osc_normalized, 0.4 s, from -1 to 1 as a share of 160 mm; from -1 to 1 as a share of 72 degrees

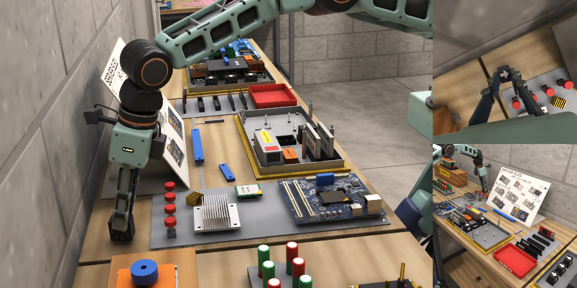R 757 175 55, 26 -5 -96, -18 -98 0, 27. Base. Camera 643 953 511, -7 -91 -40, -99 10 -6

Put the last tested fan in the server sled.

[-0.349, -0.347, 0.233, 0.003, 0.003, 0.022, 0.75, 0.000, 0.000, 0.000]
